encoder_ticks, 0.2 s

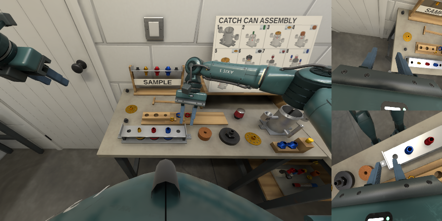R joints 88 24 -97 78 -61 95 -114, 424 -84 88, -52 12 -85, 22 97 0, 30. L joints 78 78 -50 120 -96 91 34, 442 347 263, 49 -4 -87, -10 -100 -1, 50. Torso joints 402. Base. Head 0 46. Camera 110 0 471, 70 0 -72, 0 -100 0
3049,2323,948,2937,1353,3132,756,30,2933,2933,1474,3413,955,3087,2435,50,402,0,0,2048,2048,2568

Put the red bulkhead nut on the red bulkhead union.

3068,2365,939,2977,1321,3039,891,41,2933,2932,1473,3412,955,3087,2436,50,402,0,0,2048,2047,2568
